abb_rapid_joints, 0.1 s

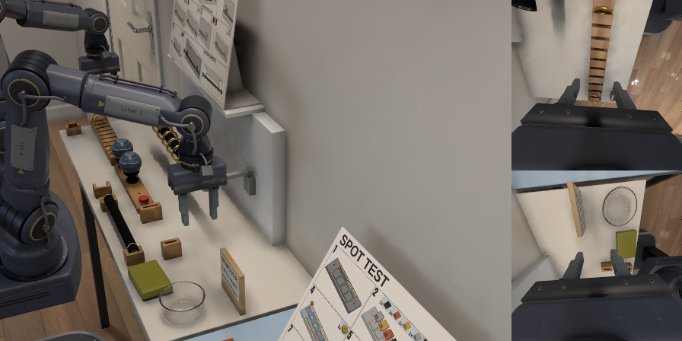R joints -31 11 -57 89 -9 76 -115, 392 -406 180, -1 0 -100, -100 -1 1, 50. L joints -5 1 -25 100 -19 73 75, 356 395 159, 0 -1 -100, -100 -1 0, 62. Torso joints 406. Base. Camera 32 -1609 954, 33 82 -47, 92 -38 -2
T_ROB_R: MoveAbsJ [-30.8,11.0,-57.5,89.4,-9.0,76.3,-114.5], vmax, fine, tool0;
T_ROB_R: g_MoveTo 50.4;
T_ROB_L: MoveAbsJ [-4.5,1.2,-24.9,99.7,-18.5,72.8,74.9], vmax, fine, tool0;
T_ROB_L: g_MoveTo 62.2;
Set_torso [405.7];
Set_base [0.0,0.0,0.0];

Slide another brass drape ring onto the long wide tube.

T_ROB_L: MoveAbsJ [2.6,6.1,-30.0,95.1,-14.6,69.2,62.6], vmax, fine, tool0;
